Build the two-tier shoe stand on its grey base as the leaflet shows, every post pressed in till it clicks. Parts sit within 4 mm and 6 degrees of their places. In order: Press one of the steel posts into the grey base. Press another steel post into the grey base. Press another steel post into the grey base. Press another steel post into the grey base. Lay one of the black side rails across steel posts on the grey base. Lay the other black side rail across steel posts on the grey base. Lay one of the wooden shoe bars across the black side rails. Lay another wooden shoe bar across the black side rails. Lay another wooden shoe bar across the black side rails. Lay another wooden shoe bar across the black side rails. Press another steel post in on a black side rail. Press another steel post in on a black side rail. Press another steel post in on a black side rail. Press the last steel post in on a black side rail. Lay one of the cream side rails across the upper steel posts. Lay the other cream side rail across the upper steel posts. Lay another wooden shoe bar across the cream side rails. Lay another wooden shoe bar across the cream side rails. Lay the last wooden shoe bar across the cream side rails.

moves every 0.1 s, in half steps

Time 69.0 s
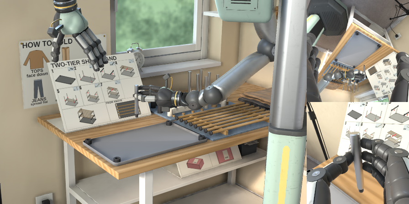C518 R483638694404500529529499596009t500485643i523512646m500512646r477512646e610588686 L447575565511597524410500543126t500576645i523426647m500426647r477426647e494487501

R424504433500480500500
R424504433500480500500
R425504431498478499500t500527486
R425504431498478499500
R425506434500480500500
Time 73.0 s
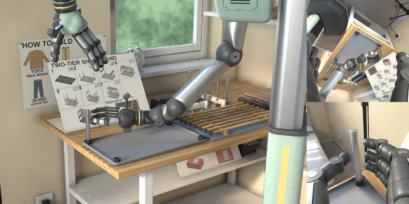C518 R449650659400501492492500600025t500478644i523520646m500520647r477521646e574592678 L447575565511597524410500543126t500576645i523426647m500426647r477426647e495487501

R577490539500514500500t500495501
R585492553499518502500
R591496562499520502500t500499500
R592496565501522503500r500501500e576492506
R590498568502522501500
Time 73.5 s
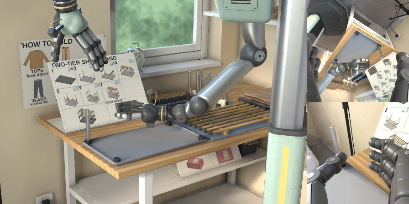C518 R471649672400501508508500600036t500472645i523526646m500526647r477526647e597592681 L447575564511597524410500543126t500576645i523426647m500426647r477426647e495487501

R588500567500520500500
R588500567499520502500
R588500567501522503500
R587500569502522501500
R587500569500520500500
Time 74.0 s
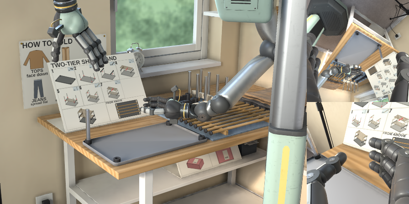C518 R495649691404501527527500596037t500472645i523526646m500526647r477526647e614587680 L447575564511597524410500543126t500576645i523426647m500426647r477426647e494487501

R585502568499520502500
R588502567501522503500e539482489
R586502566500522500500e535482488
R587500569500520500500e533482487
R585500568500520500500e530482485
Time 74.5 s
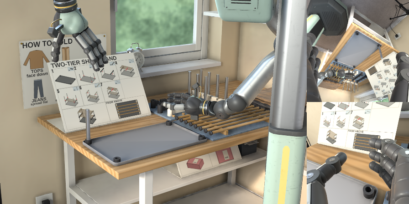C518 R518649709410501544544500590037t500472645i523526646m500526647r477526647e626582677 L447575565511597524410500543126t500576645i523426647m500426647r477426647e494487501

R588502567500522500500e526486483
R588502567501522503500
R587502569502522501500
R587500569500520500500
R587502569500520500500
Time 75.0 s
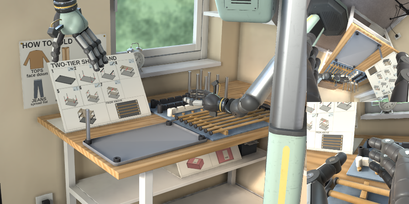C518 R542649728420500560560500580037t500472645i523526646m500526647r477526647e632578673 L447575564511597524410500543126t500576645i523426647m500426647r477426647e494487501

R587502569500522500500
R587502569500522500500
R585500568500520500500
R587502569500520500500e502500501
R588502571500522500500
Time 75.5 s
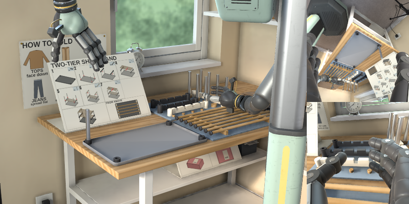C518 R565650746433500574574500567037t500472645i523526646m500526647r477526647e635576671 L447575564511597524410500543126t500576645i523426647m500426647r477426647e494487501

R585502572500522500500
R583502571500522500500
R579500574500522500500
R571500576500522500500
R562502572500522500500
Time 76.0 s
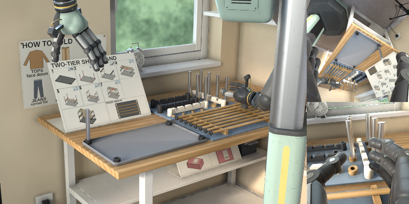C518 R587650766449500586586499551037t500472645i523526646m500526647r477526647e633578673 L447575565511597524410500543126t500576645i523426647m500426647r477426647e494487501

R541502560500518500500
R520500545500512500500
R506500525
hold
R503500499
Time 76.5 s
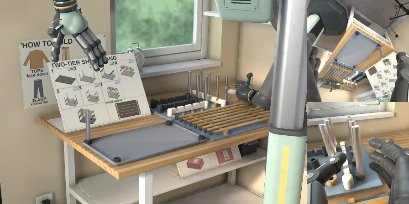C518 R593650776457500590590499543037t500472645i523526646m500526647r477526647e630580676 L447575565511597524410500543126t500576645i523426647m500426647r477426647e494487501

hold
hold
hold
R491500523t500503500i500497500m500496500r500497500
R481500543t500505500i500495500m500495500r500495500e485510533
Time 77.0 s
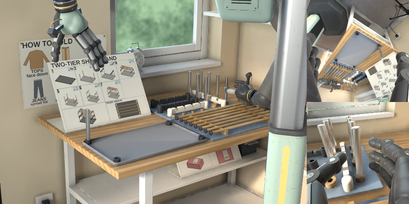C518 R591650779457500590590499543034t500473645i523525646m500525647r477525647e629580677 L447575564511597524410500543126t500576645i523426647m500426647r477426647e494487501

R479500546m500495500e483510536
R485500537499502502500t500505500i500495500m500495500r500495500e486508527
R493500519t500505500i500495500m500495500r500495500
R499498506500500500500t500505500i500495500m500495500r500495500
Rt500505500i500495500m500495500r500495500
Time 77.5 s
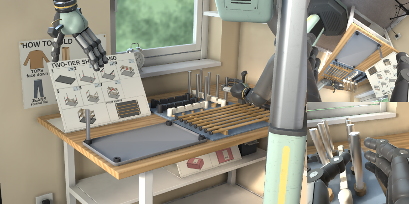C518 R588650785457500590590500543020t500480645i523518646m500518647r477518647e627581683 L447575565511597524410500543126t500576645i523426647m500426647r477426647e494487501

Rt500505500i500495500m500495500r500495500
Rt500505500i500495500m500495500r500495500
Rt500505500i500495500m500495500r500495500
Rt500499500i500495500m500495500r500495500
Rt500506498i500497499m500497499r500497499
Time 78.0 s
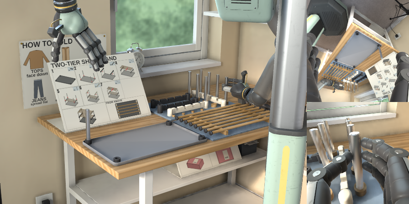C518 R588650785457500590590500543013t500482646i523513647m500513647r477513647e627581683 L447575565511597524410500543126t500576645i523426647m500426647r477426647e494487501

Rt500518491i500492496m500491496r500492496
Rt500530484i500487494m500487494r500487494
R502498501t500531482i500485493m500484493r500485493
R502480501i500484493m500484493r500484493
R501458498
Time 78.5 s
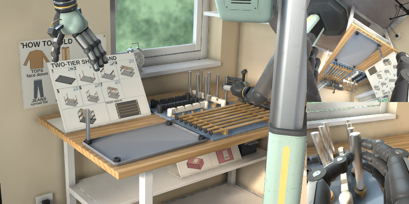C518 R588647785457500590590500543009t500485644i523512646m500512647r477512646e628580682 L447575565511597524410500543126t500576645i523426647m500426647r477426647e494487501

R496440488500492500500t500529484
R488430474502484501500m500483492
R470444449502478501500
R451464426500472500500e547458496
R444480415500472500500e534468497
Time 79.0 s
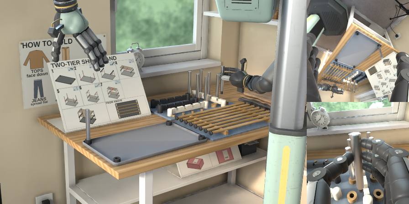C518 R580634772442500581581499558009t500485644i523512646m500512647r477512646e644569679 L447575565511597524410500543126t500576645i523426647m500426647r477426647e494487501

R441490411502472501500e524478496
R441498411502474501500e514486497
R443500412500474500500
R443502412499474502500
R443504412501474503500
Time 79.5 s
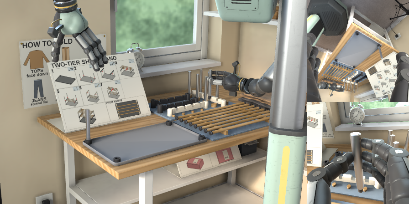C518 R563633747424500566566500576009t500485644i523512646m500512647r477512646e648565678 L447575565511597524410500543126t500576645i523426647m500426647r477426647e494487501

R443506412502476501500
R442506414500476500500
R440504413500474500500e498502520
R442504414500474500500e496504523
R443504412500476500500e492508521
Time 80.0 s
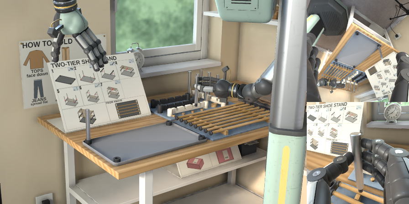C518 R546635723412500547547500588009t500485644i523512646m500512647r477512646e647565681 L447575565511597524410500543126t500576645i523426647m500426647r477426647e494487501

R443504412500476500500
R443504412500474500500
R442504414500474500500
R442504414500476500500
R440504413500476500500
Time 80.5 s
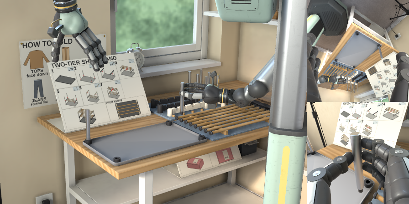C518 R530636699404500527527499596009t500485644i523512646m500512647r477512646e643569685 L447575565511597524410500543126t500576645i523426647m500426647r477426647e494487501

R440504413500476500500
R442504414498474499500
R444504415498474499500e463526522
R443504412500476500500e458528519
R440504413500476500500
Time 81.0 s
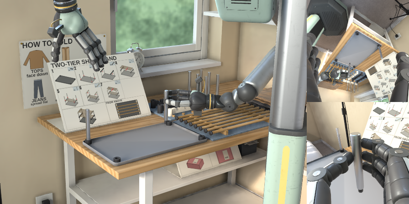C518 R513638674400500505505499600009t500485644i523512646m500512647r477512646e634576689 L447575565511597524410500543126t500576645i523426647m500426647r477426647e494487501

R440504413500476500500
R442504414500474500500
R440504413500474500500
R442504414498476499500
R440504413498476499500
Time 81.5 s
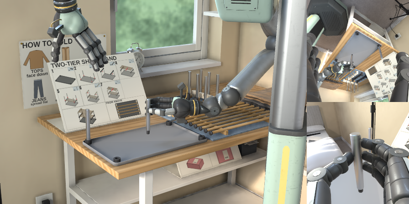C518 R496639650402500483483500598009t500485644i523512646m500512647r477512646e620584689 L447575565511597524410500543126t500576645i523426647m500426647r477426647e494487501

R442504414500474500500
R442502414500474500500t500528485e426526500
R441504416501476498500
R441506416501476498500
R445508418500476500500
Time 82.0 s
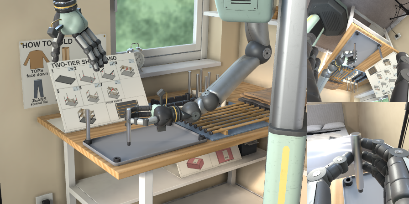C518 R479641626408500461461499592009t500485644i523512646m500512647r477512646e600591686 L447575565511597524410500543126t500576645i523426647m500426647r477426647e494487501

R448510424500476500500
R461512444500480500500
R477512465500486500500
R492508486
hold
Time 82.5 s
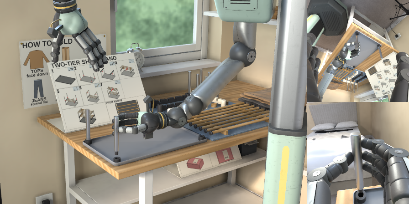C518 R471644615413500450450499587009t500485644i523512646m500512647r477512646e585593682 L447575565511597524410500543126t500576645i523426647m500426647r477426647e495487501

hold
hold
R502502501
R502516501499498497500
R502528501
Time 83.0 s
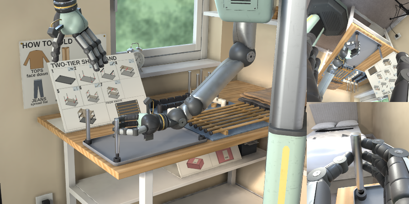C518 R471647615414501449449500586009t500485644i523512646m500512647r477512646e584593682 L447575564511597524410500543126t500576645i523426647m500426647r477426647e494487501

R501532503
R502532501
R502524501
R503520502
R507520504
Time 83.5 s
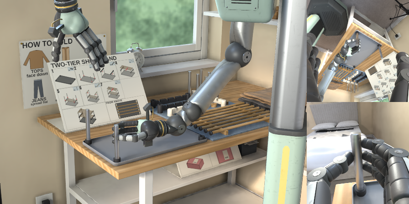C518 R471651615414499449449500586009t500485644i523512646m500512647r477512646e580593679 L447575565511597524410500543126t500576645i523426647m500426647r477426647e494487501

Rt500529484m500484493
R505516503
hold
hold
R507516504503500495500
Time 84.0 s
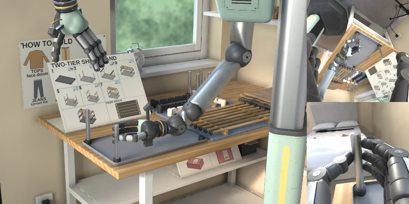C518 R471651615414499449449500586009t500485644i523512646m500512647r477512646e580593679 L447575565511597524410500543126t500576645i523426647m500426647r477426647e494487501

hold
hold
hold
R505506503t500516493i500492497m500491497r500492497
R505500503t500501500i500499500m500499500r500499500
R505498503501500498500t500499500i500501500m500501500r500501500
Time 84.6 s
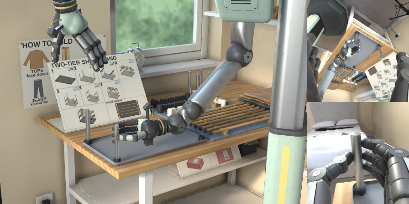C518 R471651615414502449449500586012t500484644i523513647m500513647r477514647e581593680 L447575564511597524410500543126t500576645i523426647m500426647r477426647e494487501

hold
Rt500500499i500501499m500501499r500501499
R507498504t500499499
R519498511t500496500i500505500m500505500r500505500
R534494521t500490500i500510500m500510500r500510500
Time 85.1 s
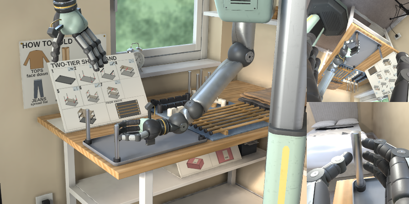C518 R474651617414502449449500586018t500481644i523516646m500517647r477517646e583593681 L447575564511597524409500543126t500576645i523426647m500426647r477426647e495487501

R544490531500506500500t500489501i500511500m500511500r500511500
R549488543499512502500t500492501i500508500r500508500
R555488564499520502500
R560492578499526502500
R562496587500528500500
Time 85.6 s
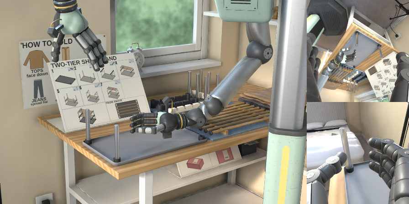C518 R488649632407502464464500593036t500472645i523526646m500526647r477526646e601591686 L447575565511597524410500543126t500576645i523426647m500426647r477426647e495487501

R562496591500530500500
R558498593499530502500e563480500
R556500592499528502500
R556500592499528502500
R557500591499528502500
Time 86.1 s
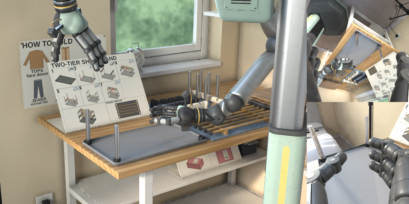C518 R504648657401502489489500599036t500472645i523526646m500526647r477526646e620585686 L447575565511597524410500543126t500576645i523426647m500426647r477426647e494487501

R557502591501528503500
R556502592502530501500
R556502592500530500500
R556500592499528502500
R556500592499528502500e526484480
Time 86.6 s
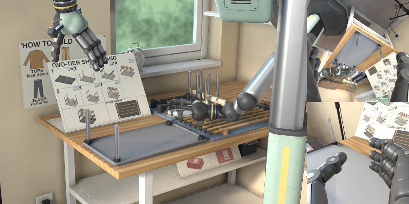C518 R519649683401501514514500599036t500472645i523526646m500526647r477526646e631579681 L447575564511597524410500543126t500576645i523426647m500426647r477426647e494487501

R556502590500528500500e520488479
R555502591500528500500e515490474
R555502591500530500500e512492472
R555500591500530500500
R555502591499528502500
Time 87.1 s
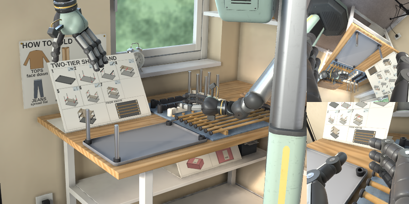C518 R534649708408501539539500592036t500472645i523526646m500526647r477526646e635576675 L447575564511597524410500543126t500576645i523426647m500426647r477426647e494487501

R555502591499528502500
R556502592500530500500
R556502592500530500500
R555500594502528501500
R554500593500528500500
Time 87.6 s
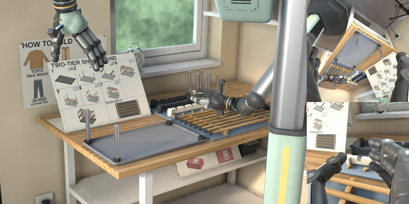C518 R548649733421500562562500579036t500472645i523526646m500526647r477526646e635576670 L447575564511597524410500543126t500576645i523426647m500426647r477426647e494487501

R555502594500528500500e485510498
R554502593500530500500e483512501
R551502594500530500500
R551502594500530500500
R547502596500530500500
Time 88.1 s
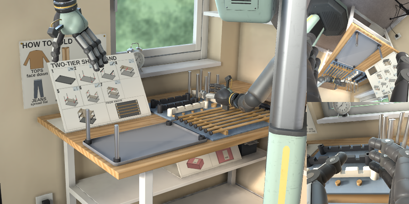C518 R563650759440500580580500560036t500472645i523526646m500526647r477526646e630579670 L447575565511597524410500543126t500576645i523426647m500426647r477426647e494487501

R541500595500528500500
R534500588500526500500
R520500568500522500500
R505500545499514502500
R502500524498508499500
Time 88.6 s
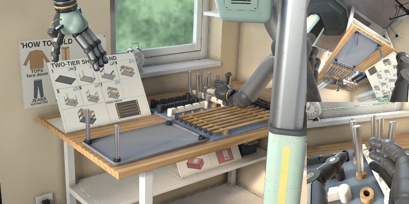C518 R568650777456500590590500544036t500472645i523526646m500526647r477526646e622584674 L447575565511597524410500543126t500576645i523426647m500426647r477426647e494487501

hold
hold
hold
hold
hold
R491502523502500501500t500504500i500497500m500497500r500497500
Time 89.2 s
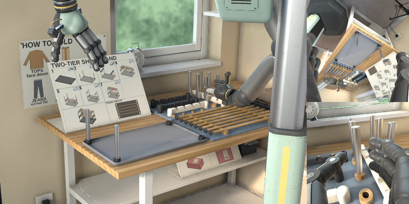C518 R569650778457501590590500543036t500472645i523526646m500526647r477526646e622584674 L447575565511597524410500543126t500576645i523426647m500426647r477426647e494487501

R481502543t500505500i500496500m500495500r500495500
R477500547t500505500i500496500
R484502535t500505500i500496500m500495500r500495500
R493500519t500505500i500496500m500495500r500495500
Rt500505500i500496500m500495500
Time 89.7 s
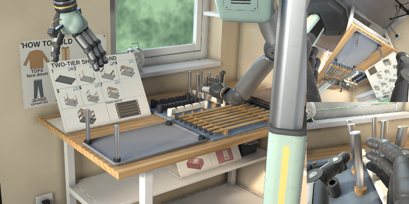C518 R564650787457500590590500543024t500478645i523521646m500520647r477520646e617587681 L447575565511597524410500543126t500576645i523426647m500426647r477426647e494487501

R502498501t500505500i500496500m500495500r500495500
Rt500505500i500496500m500495500r500495500
Rt500505500i500496500m500495500
Rt500505500i500496500m500495500r500495500
Rt500500499i500496500m500499500r500498500
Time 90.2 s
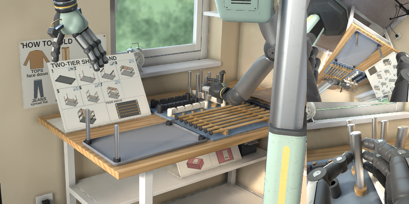C518 R564650787457500590590500543013t500484645i523515646m500515647r477515647e617587681 L447575565511597524410500543126t500576645i523426647m500426647r477426647e494487501

R503500499i500495500r500501500
Rt500502499i500501500m500498499r500499499
Rt500515494i500496498m500492497r500493497
R502496501t500526488i500490496m500487495r500486495e503498507
R502480501t500532482i500484493m500482492r500482493e520492502
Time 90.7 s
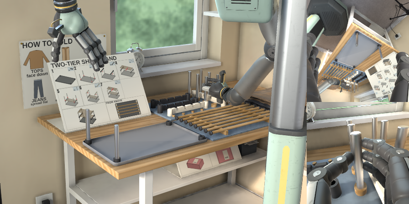C518 R564650787457500590590500543011t500485644i523514646m500514647r477514646e617586681 L447575565511597524410500543126t500576645i523426647m500426647r477426647e494487501

R502460501t500530483e537484497
R500440496500492500500i500483493m500481492
R497430486502482501500
R486442468501472503500
R473462451499466502500
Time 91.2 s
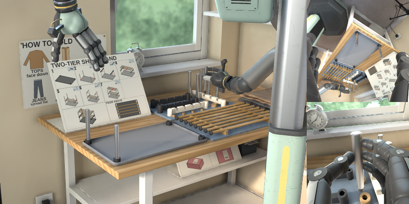C518 R562636783447499585585500553009t500486644i523514646m500513647r477513646e632578681 L447575565511597524410500543126t500576645i523426647m500426647r477426647e494487501

R463482433500462500500
R458496423502462501500
R453504416502462501500
R451508415500462500500
R452510413500462500500e513484533
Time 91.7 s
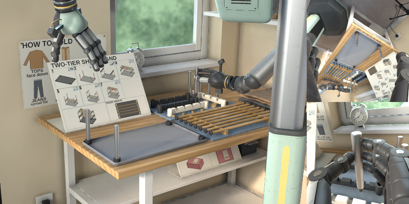C518 R549635762421500561561500579009t500486644i523514646m500513647r477513646e641571684 L447575565511597524410500543126t500576645i523426647m500426647r477426647e494487501

R451510415500462500500
R449512413500462500500
R449512413500462500500
R448510412500462500500
R449510413500462500500
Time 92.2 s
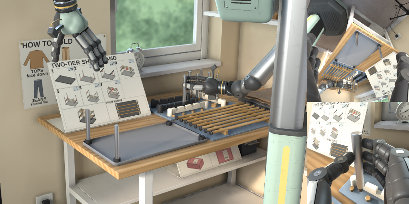C518 R534638738405500531531500595009t500486644i523514646m500513647r477513646e641570693 L447575565511597524410500543126t500576645i523426647m500426647r477426647e494487501

R449510413500462500500
R450512416500462500500
R453514423500462500500
R460516434500466500500
R471518455500474500500
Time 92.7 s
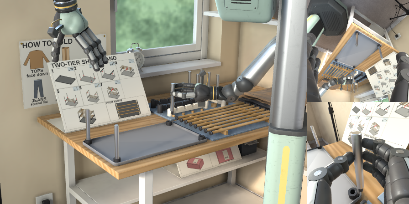C518 R521642715400500498498500600009t500486644i523514646m500513647r477513646e635572704 L447575565511597524410500543126t500576645i523426647m500426647r477426647e494487501

R485516475500484500500
R496510491500492500500t500528484r500482492
R499502497500496500500
hold
R502498501
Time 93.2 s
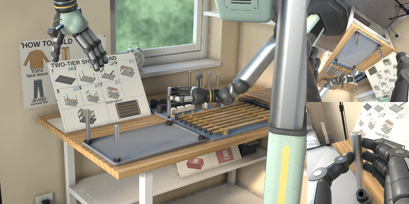C518 R519644712400500490490500600009t500486644i523514646m500513647r477513646e631573707 L447575565511597524410500543126t500576645i523426647m500426647r477426647e494487501

R502502501
R503516499
R504528498502500501500
R503534499
R502532501
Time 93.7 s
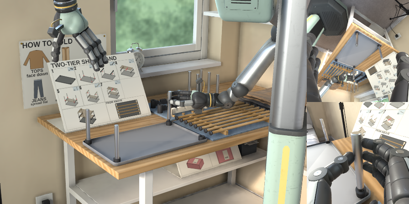C518 R519649712400500490490499600009t500486644i523514646m500513647r477513646e628576706 L447575565511597524410500543126t500576645i523426647m500426647r477426647e494487501

R502526501
R503518499
R504516500
R504514500499500495500t500530483i500484493m500482493r500483493
hold
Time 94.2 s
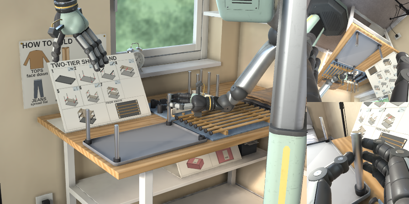C518 R519651712401499490490498599009t500486644i523514646m500513647r477513646e625578705 L447575564511597524410500543126t500576645i523426647m500426647r477426647e494487501

R506514501
hold
R506512501
hold
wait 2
R506504501t500516493i500492497m500491497r500491497
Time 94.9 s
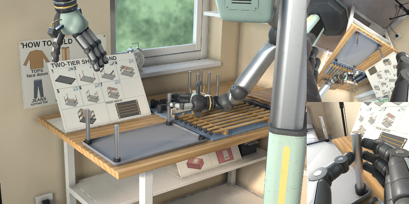C518 R519651712401500490490499599009t500486644i523514646m500513647r477513646e626577705 L447575564511597524410500543126t500576645i523426647m500426647r477426647e494487501

R506496501t500501500i500499500m500499500r500499500
R504496500t500499500i500501500m500501500r500501500
hold
Rt500500499i500501499m500501499r500501499
R507496500t500500499i500501499
